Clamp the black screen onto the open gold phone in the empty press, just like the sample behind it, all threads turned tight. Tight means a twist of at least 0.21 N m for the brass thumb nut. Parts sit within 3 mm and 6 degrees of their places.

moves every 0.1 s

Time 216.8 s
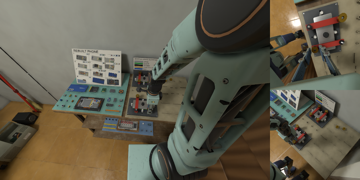C549 R525641330500600500497500600035e529501277 E500549

R500500500500441500500
R500500500500440500500
R500500500500440500500
R500500500500441500500
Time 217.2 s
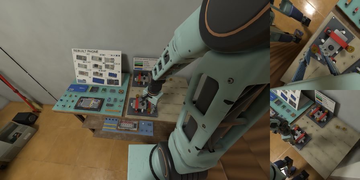C549 R525641330501600500420500561035e531501278 E500549

R500500499500441500500
R500500499500439500500
R500500500500439500500
R500500500500440500500
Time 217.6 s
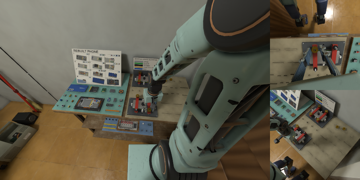C549 R525641330501600500403501476035e532501277 E500549

R501500500500440500500
R501500500500440500500
R500500500500440500500
R500500500500440500500
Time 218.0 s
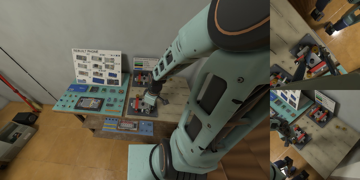C549 R525641330500600500458500409035e533501277 E500549

R500500500500439500500
R500500500500440500500
R500500500500441500500
R500500500500440500500
